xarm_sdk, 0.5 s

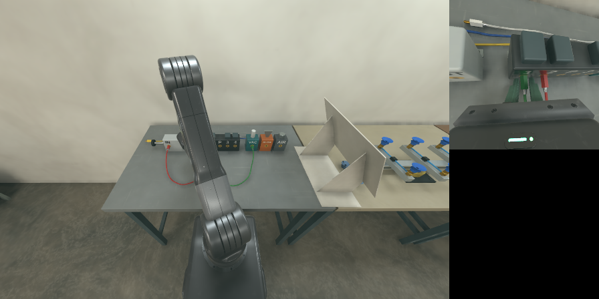R 587 127 54, 55 -26 -79, 0 -95 31, 20. Base. Head 0 45. Camera -86 1 708, 71 0 -71, 0 -100 0
arm.set_servo_cartesian([587.5, 127.5, 53.9, 158.5, -31.6, 11.6])
arm.set_gripper_position(151)
base.move(0.0, 0.0, 0.0)
head.move(0.0, 44.8)

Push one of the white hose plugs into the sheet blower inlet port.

arm.set_servo_cartesian([580.2, 130.8, 66.1, 158.5, -31.6, 11.8])
arm.set_gripper_position(199)
base.move(-0.3, 0.0, 0.0)
